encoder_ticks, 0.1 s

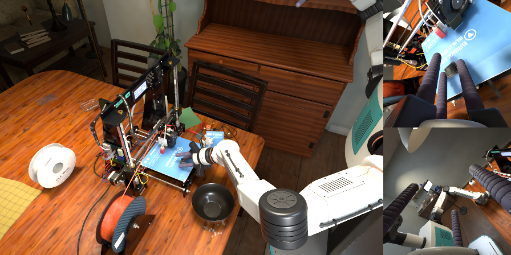R joints 153 68 65 105 14 -57 144, 493 -141 749, 19 98 -7, 98 -19 2, 116. L joints 93 51 61 107 3 58 51, 742 233 121, 82 0 -58, -29 -87 -41, 39. Torso joints 744. Camera 406 848 1003, 30 -65 -70, -91 -42 0
3783,2825,2783,3247,2208,1398,3691,116,3106,2626,2740,3270,2079,2711,2628,39,744

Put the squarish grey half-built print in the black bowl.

3784,2825,2783,3248,2208,1399,3692,116,3145,2669,2727,3325,2108,2727,2594,23,744
